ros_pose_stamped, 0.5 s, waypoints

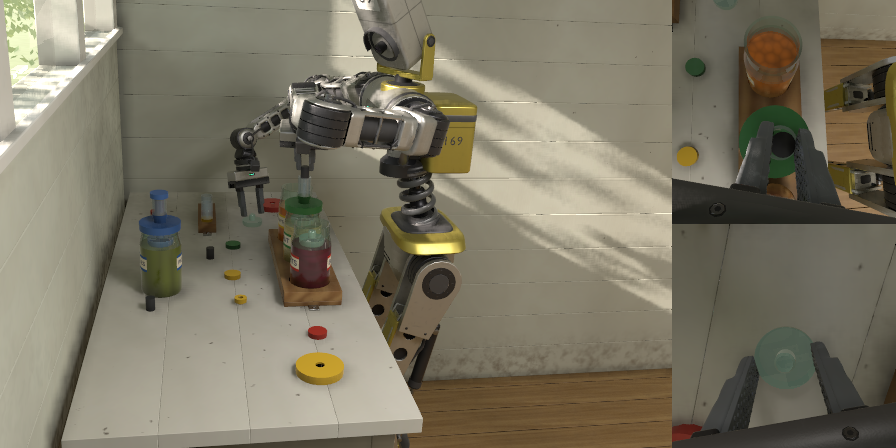R 362 -338 41, -12 23 -97, 90 44 0, 46. L 264 -3 276, -12 -49 -87, -97 23 0, 19. Base. Camera 518 1670 750, -19 -92 -34, -98 18 5
right_pose: {position: {x: 0.3617, y: -0.3379, z: 0.0411}, orientation: {x: -0.523, y: -0.842, z: -0.068, w: 0.112}}
right_gripper: {position: 0.0457}
left_pose: {position: {x: 0.2638, y: -0.0029, z: 0.2757}, orientation: {x: 0.598, y: -0.759, z: 0.160, w: 0.203}}
left_gripper: {position: 0.0192}
base: {forward: 0.0000, left: 0.0000, turn_left: 0.000}

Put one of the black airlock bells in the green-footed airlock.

right_pose: {position: {x: 0.3617, y: -0.3382, z: 0.0312}, orientation: {x: -0.522, y: -0.843, z: -0.068, w: 0.111}}
left_pose: {position: {x: 0.2636, y: -0.0030, z: 0.2619}, orientation: {x: 0.598, y: -0.758, z: 0.161, w: 0.203}}
left_gripper: {position: 0.0147}
base: {forward: -0.0002, left: 0.0000, turn_left: 0.000}
